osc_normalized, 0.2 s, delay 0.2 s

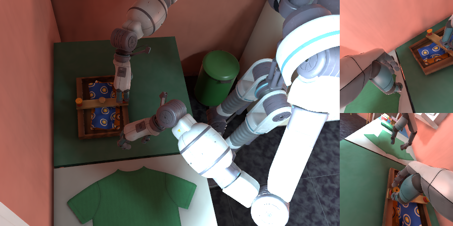R 553 -81 88, -1 1 -100, 28 96 1, 18, tips 21 38 153, 34 74 155, 8 77 154. L 533 170 135, -1 0 -100, -100 -9 1, 43, tips 21 -27 153, 34 -90 154, 9 -90 154. Base. Camera 619 727 1349, -17 -48 -86, -98 16 11

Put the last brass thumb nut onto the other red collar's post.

[0.000, 0.003, -0.008, 0.006, 0.008, -0.290, 0.94, -0.005, -0.028, 0.013, 0.004, 0.013, 0.007, 0.002, 0.018, 0.007, 0.000, 0.000, 0.000, 0.000, 0.000, 0.000, 0.27, 0.000, 0.000, 0.000, 0.000, 0.000, 0.000, 0.000, 0.000, 0.000, 0.000, 0.000, 0.000]
